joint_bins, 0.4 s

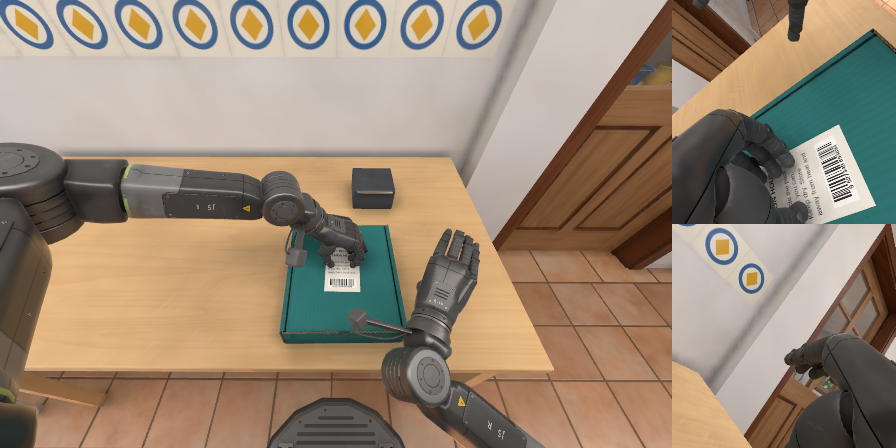R joints 1 24 -49 136 -75 -87 65, 378 -201 143, 71 -40 -58, 50 -28 82, 96, tips 15 -12 123, 21 106 124, 4 106 126, -13 107 121, -28 103 103. L joints 95 29 -108 104 -88 37 169, 418 -13 82, 4 2 -100, -12 99 1, 32, tips 15 -24 124, 22 -71 125, 4 -70 126, -13 -70 122, -27 -72 109. Torso joints 285. Base. Head 0 46. Camera 94 0 574, 66 0 -75, 0 -100 0

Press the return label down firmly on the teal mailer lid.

128 128 128 128 128 128 128 255 128 128 128 128 128 128 128 128 128 128 128 128 128 128 128 95 137 167 139 97 158 139 82 128 128 128 129 129 128 128 128 128 128 128 128 128 128 128 128 128 128 128 128 128
